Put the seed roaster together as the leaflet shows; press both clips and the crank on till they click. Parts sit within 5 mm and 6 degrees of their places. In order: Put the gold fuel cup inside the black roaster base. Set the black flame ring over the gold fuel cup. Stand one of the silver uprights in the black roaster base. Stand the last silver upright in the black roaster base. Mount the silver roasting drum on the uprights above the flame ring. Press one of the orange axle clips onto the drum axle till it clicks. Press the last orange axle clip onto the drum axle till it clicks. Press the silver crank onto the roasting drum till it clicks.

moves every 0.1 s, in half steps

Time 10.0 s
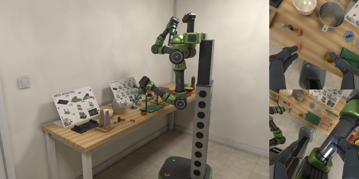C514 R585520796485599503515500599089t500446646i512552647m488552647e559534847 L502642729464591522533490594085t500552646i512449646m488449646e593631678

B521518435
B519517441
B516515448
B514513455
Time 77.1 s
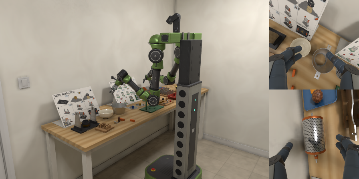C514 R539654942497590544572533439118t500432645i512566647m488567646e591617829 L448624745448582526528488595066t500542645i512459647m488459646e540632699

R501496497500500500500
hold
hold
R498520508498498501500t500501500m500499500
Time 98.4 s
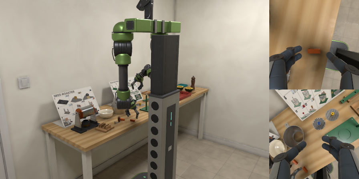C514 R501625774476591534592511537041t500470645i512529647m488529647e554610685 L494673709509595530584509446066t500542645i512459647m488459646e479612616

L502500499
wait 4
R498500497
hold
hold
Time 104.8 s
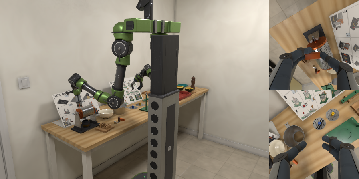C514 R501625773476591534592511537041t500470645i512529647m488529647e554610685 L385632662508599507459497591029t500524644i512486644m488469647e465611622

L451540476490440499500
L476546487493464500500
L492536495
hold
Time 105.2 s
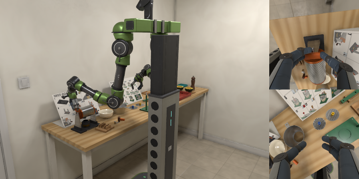C514 R501625773476591534592511537041t500470645i512529647m488529647e554610685 L379639659508600504436502577029t500524644i512486644m488469647e465611622

hold
hold
hold
L503502498
L506506499
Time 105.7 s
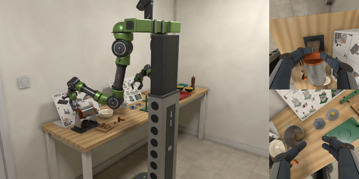C514 R501625773476591534592511537041t500470645i512529647m488529647e554610685 L379639659507600504436502577029t500524644i512486644m488469647e465611622

L506510499
L506510499t500489497m500521494
L504510500
L503510501
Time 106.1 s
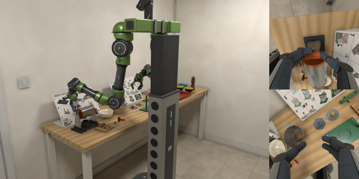C514 R501625773476591534592511537041t500470645i512529647m488529647e554610685 L379641659507600504436502577029t500524644i512486644m488470647e466611621

L505508504
L506504506
L509500507
L509498507498498501500
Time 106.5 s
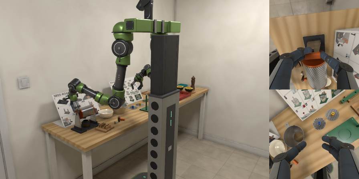C514 R501625773476591534592511537041t500470645i512529647m488529647e554610685 L380642660507600504436502577029t500524644i512486644m488470647e467611621

L510498508491498508500
L511498510483500515500
L511500510473500521500
L510500508466500525500
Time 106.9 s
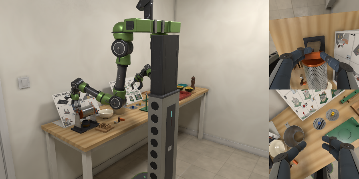C514 R501625773476591534592511537041t500470645i512529647m488529647e554610685 L381642661500600495435504576029t500524644i512486644m488470647e470612622

L509502507465500528500
L506502506469500526500
L503502501476500519500
L501504497486500511500
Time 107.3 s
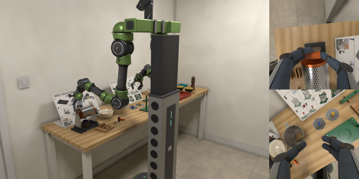C514 R501625773476591534592511537041t500470645i512529647m488529647e554610685 L382643662486596477434509575029t500524644i512486644m488470647e473612621

L500506496
hold
hold
hold
Lt500479493i500508497m500528491
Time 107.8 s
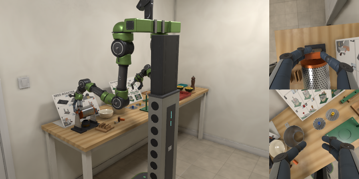C514 R501625773476591534592511537041t500470645i512529647m488529647e554610685 L381643661484595474434510575029t500524644i512486644m488470647e474612621

L501504497t500467483i500518491m500538484
L501512497t500466482m500539483
L501520497t500468484i500511495m500540483
L503524498t500473489i500501501m500542484
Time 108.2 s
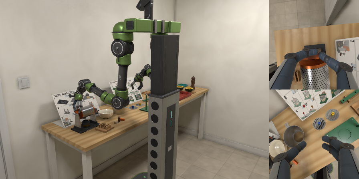C514 R501625773476591534592511537041t500470645i512529647m488529647e554610685 L381644662484595474434509575017t500519642i512502636m488466646e474612621

L505526497t500476491
L504524495m500541485
Lt500474488i500496503m500536490
L503512493t500476489i500494503m500534491
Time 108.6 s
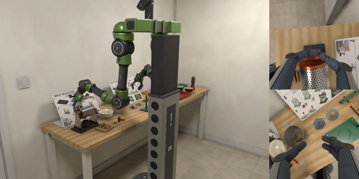C514 R501625773476591534592511537041t500470645i512529647m488529647e554610685 L381645662483595474434509575018t500519643i512502637m488466646e474612621

L505502492t500478490i500494503m500533491
L506492494t500480492i500495503m500533491
L504486495i500498502m500534491
L502482496t500479491i500501499m500535490
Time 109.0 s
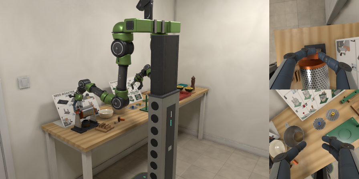C514 R501625773476591534592511537041t500470645i512529647m488529647e554610685 L381644662485595474434510575020t500517642i512497640m488464648e474612621

L502480496t500480491
Lt500482493i500501499m500534491
Lt500483493i500499500
hold
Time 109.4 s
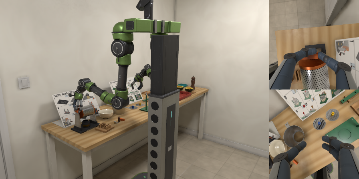C514 R501625773476591534592511537041t500470645i512529647m488529647e554610685 L381642661484595474434509575019t500517643i512498639m488464648e474612621

Lt500484493i500498501m500532491
Lt500485495i500495503m500531492
Lt500486495i500494503m500530492
L503500501t500487495
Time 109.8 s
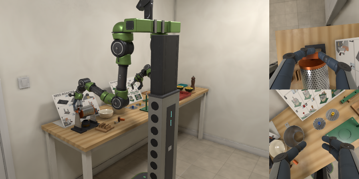C514 R501625773476591534592511537041t500470645i512529647m488529647e554610685 L381642661484595474434509575022t500518643i512494641m488465648e473612621

L503504501t500487495m500528493
L502510499m500527493
L502510499
L502508499t500493498m500514498
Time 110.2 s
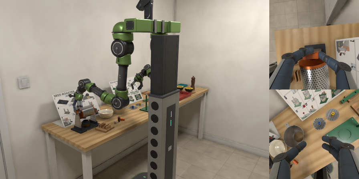C514 R501625773476591534592511537041t500470645i512529647m488529647e554610685 L381644661484595474434510575023t500518643i512491642m488465648e474612621

Lt500501500m500501500
Lt500502500i500499500m500499500
Lt500502500i500497500m500497500
Lt500503500i500496501m500496500
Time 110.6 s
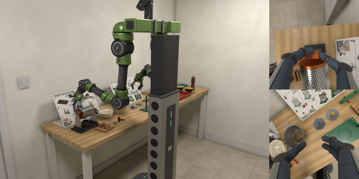C514 R501625773476591534592511537041t500470645i512529647m488529647e554610685 L381644662484595474434509575027t500521644i512491642m488463648e474612621

Lt500510500i500485502m500493499
Lt500515501i500480503m500495499
Lt500515501i500481503m500500498
Lt500507501i500487502m500504499
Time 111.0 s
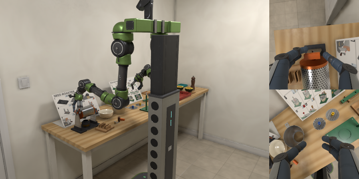C514 R501625773476591534592511537041t500470645i512529647m488529647e554610685 L381644661484595474434510575052t500535645i512473645m488458647e474612621

Lt500501501m500506500
Li500496501m500506500
hold
hold
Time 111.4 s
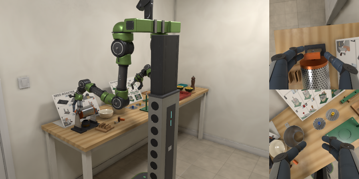C514 R501625773476591534592511537041t500470645i512529647m488529647e554610685 L381644661484595474434510575053t500536645i512466646m488464647e474612621

hold
L502476499t500504500i500495500m500496500
L503454498497504502500t500506500i500493500m500494500
L506434499486518504500t500506500
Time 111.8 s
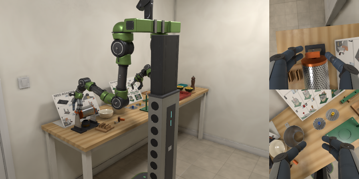C514 R501625773476591534592511537041t500470645i512529647m488529647e554610685 L381641661484595474435510575059t500538646i512463647m488463647e473612621

L512432497474534507500
L520436498465548507500
L527446495460554508500
L534456494460556508500
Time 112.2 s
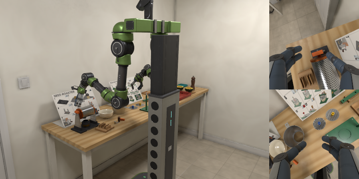C514 R501625773476591534592511537041t500470645i512529647m488529647e554610685 L384629661470587461457524587065t500542646i512459647m488460647e473612622

L540466492459558506500
L544476492458558504500
L549484492458560504500
L552490490460562503500
